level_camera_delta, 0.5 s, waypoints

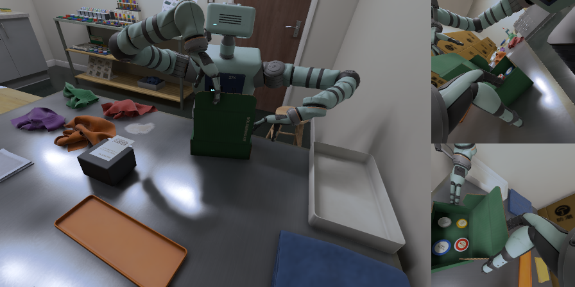R -10 259 607, -10 99 10, 67 14 -73, 81, tips 12 -11 103, 20 85 106, 3 89 106. L 211 445 671, -32 95 0, 95 32 -3, 81, tips 13 7 104, 18 -86 105, 3 -87 105. Base. Camera 509, 4 59 80, 100 -7 0

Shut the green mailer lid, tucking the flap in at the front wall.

R484511590500458498500t500500500i498503499m500500500 L500507500501500496485t500500500i500501500m500511502 B500500500
